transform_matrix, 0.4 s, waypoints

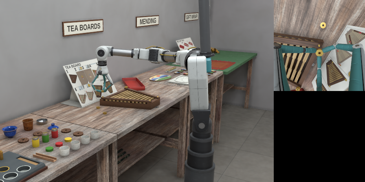R 680 -382 71, 0 0 -100, 92 -39 0, 19, tips 0 -16 166, 14 8 166, -13 8 166. Base. Camera -27 1683 687, 21 -94 -26, -97 -22 1
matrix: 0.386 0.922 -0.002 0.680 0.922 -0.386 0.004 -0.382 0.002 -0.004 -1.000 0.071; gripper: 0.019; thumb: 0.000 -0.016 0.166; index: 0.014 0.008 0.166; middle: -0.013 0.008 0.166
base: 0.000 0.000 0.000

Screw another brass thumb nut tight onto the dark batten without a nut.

matrix: 0.386 0.923 -0.002 0.678 0.923 -0.386 0.004 -0.374 0.003 -0.003 -1.000 0.049; gripper: 0.004; thumb: 0.000 -0.012 0.164; index: 0.007 0.004 0.162; middle: -0.006 0.004 0.162
